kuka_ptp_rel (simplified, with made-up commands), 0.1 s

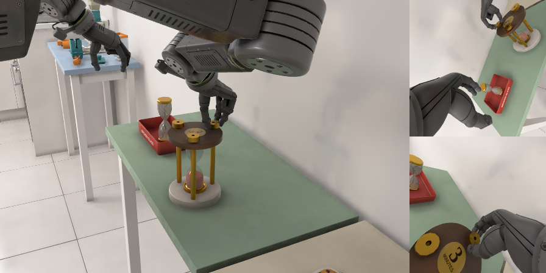R joints 66 42 -99 114 25 -69 87, 485 -114 175, 0 0 -100, 100 4 0, 21, tips 12 21 105, 20 55 105, 5 55 105, -8 36 47, -18 35 43. L joints 67 69 -93 133 30 -55 36, 437 208 244, 20 24 -95, -77 64 0, 50, tips 13 -7 105, 20 -71 106, 5 -70 105, -8 -34 56, -18 -32 50. Torso joints 931. Base. Camera -127 -685 533, 65 63 -42, 70 -71 1

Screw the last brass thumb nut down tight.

R: PTP_REL {A1 2.55, A2 1.69, A3 -2.42, A4 -0.44, A5 2.59, A6 7.60, A7 -7.41}
R: GRIP(23.3)
L: PTP_REL {A1 0.14, A2 0.04, A3 0.06, A4 0.12, A5 0.19, A6 -0.12, A7 -0.07}
L: GRIP(50.5)
SET_torso({t1 -1.0})
